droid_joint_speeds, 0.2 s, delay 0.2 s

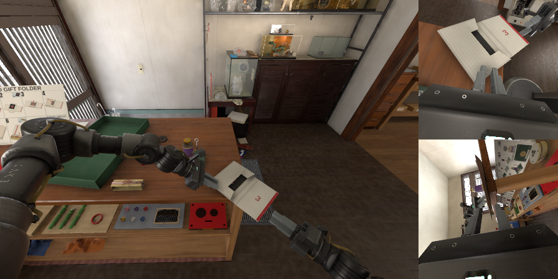R joints 42 59 -105 116 36 11 -45, 434 -165 2, 56 83 -1, 0 -1 -100, 30. L joints 86 38 -109 108 -22 4 -106, 517 57 33, 11 -76 -64, -99 -14 0, 13. Torso joints 646. Base. Camera 133 14 555, 78 13 -62, 17 -99 0

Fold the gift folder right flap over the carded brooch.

[0.06, -0.23, 0.09, -0.11, -0.09, -0.17, 0.04, 0.72, 0.00, 0.00, 0.00, 0.00, 0.00, 0.00, 0.00, 0.88, 0.000, 0.000, 0.000, 0.00]
